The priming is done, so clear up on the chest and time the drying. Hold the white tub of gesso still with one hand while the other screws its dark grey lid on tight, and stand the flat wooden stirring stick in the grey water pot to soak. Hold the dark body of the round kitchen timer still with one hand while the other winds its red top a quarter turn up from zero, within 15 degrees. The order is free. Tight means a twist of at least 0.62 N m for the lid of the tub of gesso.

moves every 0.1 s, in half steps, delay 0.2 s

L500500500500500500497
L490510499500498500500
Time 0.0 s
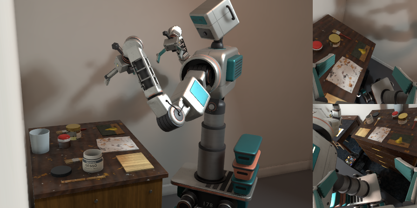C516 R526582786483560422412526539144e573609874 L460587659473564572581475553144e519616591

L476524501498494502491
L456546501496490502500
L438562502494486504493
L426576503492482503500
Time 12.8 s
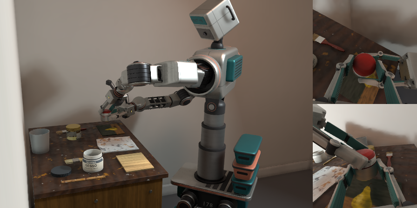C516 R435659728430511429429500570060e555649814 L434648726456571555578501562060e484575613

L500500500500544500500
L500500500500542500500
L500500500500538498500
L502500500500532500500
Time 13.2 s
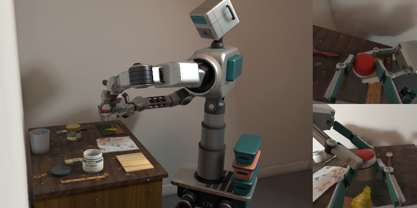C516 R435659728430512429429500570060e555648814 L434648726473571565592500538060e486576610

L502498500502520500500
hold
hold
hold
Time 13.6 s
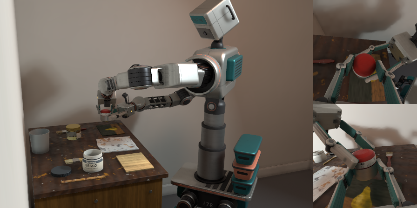C516 R435659728430511429429500570060e555648814 L433648726487571569598500518060e485578611

L502500500500500498500
hold
hold
R500498500498500500530
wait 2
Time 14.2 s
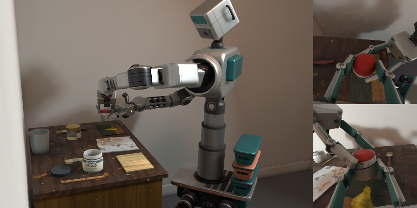C516 R435659728430511429429500570060e555648814 L434648726487571569598501518060e485578611

hold
R502500500
R515498513
R530494530
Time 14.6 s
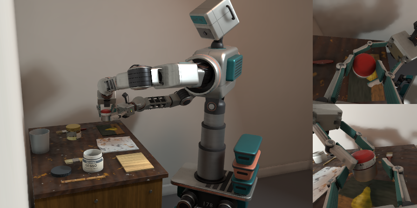C516 R435659728430511429429500570090e555648813 L434648726488571569598500518060e485578611

R547490545504498502500
R555482549508496502500 L500496500
R553474543516490503500 L493484490
R546468533522486505500 L483470477
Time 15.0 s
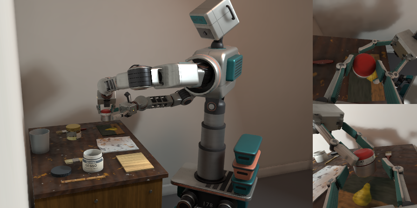C516 R440658733430511429429499570090e559649824 L434648726487571569598500518060e485578611

R537464520530480506500 L469460456500496500500
R531460512534478506500 L456460437500492500500
R526458508536476506500 L443470418500486500500
R526458506538476506500 L434484406500484500500
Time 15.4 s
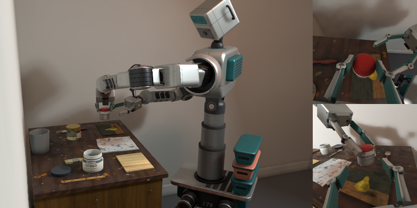C516 R447653739435518426424490565090e560644835 L431644722487571569598500519060e487577609

R524458507538476506500 L426494397500482500500e530508468
R524460507538476506500 L424498393500480500500e526506474
R524460507538478506500 L425500391500480500500e523502477
R524460507538478506500 L424500393500480502500
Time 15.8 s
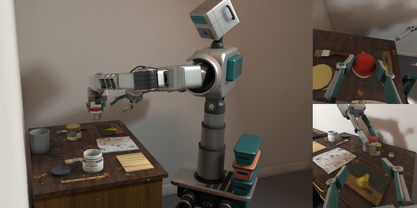C516 R452645741445534424417472547090e552627845 L419640704480571568596499529060e493579602

R526458508538476506500 L424500393500480502500
R523460509538476504500 L424500393500480502500
R524460507538476504500 L426504395500480500500
R524460507538478506500 L428510397500480500500
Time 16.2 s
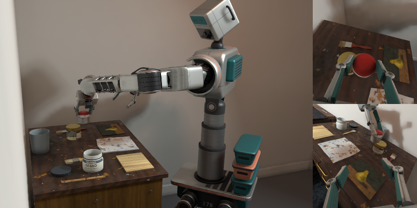C516 R456638742454549426413459528090e547612849 L405640685472571565592500540060e496580600

R524460507536478506500 L437528410500480500500
R522462507534480506500 L447550425498480500500
R518468507530482504500 L463574448498482502500
R514474505524484503500 L474588464498486502500
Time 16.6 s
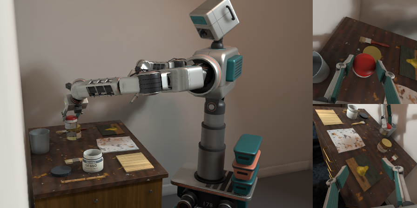C516 R460632744460561432413452509090e544601849 L395642669466570562587499549060e495581600

R510484505 L487586481500490502500
R506492502506496500500 L493574490e485518513
L498554496
L500534498
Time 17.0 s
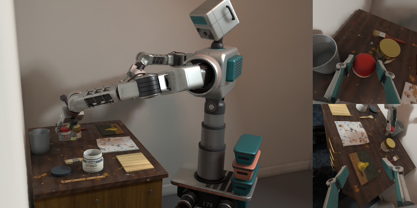C516 R462627745465570438414450492090e541590848 L389658661460571558582500557060e493586602

L502518500
hold
hold
hold
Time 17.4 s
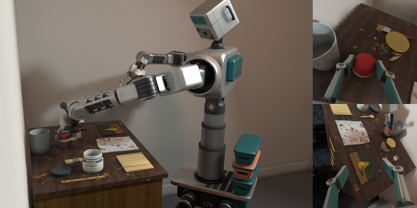C516 R463626745465571439414450492090e541589848 L389664661459570558582500558060e492587603

L500504500500500498528
hold
L500502500500500500500
L500500500
